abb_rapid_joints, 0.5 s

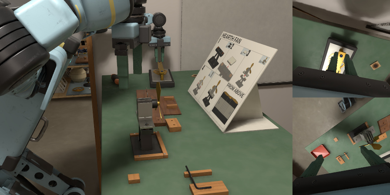R joints 5 109 62 123 -56 106 -108, 345 -342 255, 0 0 -100, 34 94 0, 110. L joints 140 62 -109 68 99 -89 -85, 564 534 88, 1 0 -100, 100 1 1, 20. Torso joints 335. Base. Camera 295 -996 440, 12 93 -34, 99 -13 -2
T_ROB_R: MoveAbsJ [5.3,109.2,61.6,123.4,-55.6,106.3,-107.7], vmax, fine, tool0;
T_ROB_R: g_MoveTo 110.0;
T_ROB_L: MoveAbsJ [139.5,61.6,-109.2,68.0,98.9,-89.2,-84.5], vmax, fine, tool0;
T_ROB_L: g_MoveTo 19.6;
Set_torso [335.0];
Set_base [0.0,0.0,0.0];

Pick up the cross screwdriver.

T_ROB_R: MoveAbsJ [5.4,109.1,61.7,123.3,-55.6,106.4,-107.7], vmax, fine, tool0;
T_ROB_L: MoveAbsJ [145.4,61.9,-111.6,72.3,100.4,-92.0,-81.0], vmax, fine, tool0;
T_ROB_L: g_MoveTo 54.6;
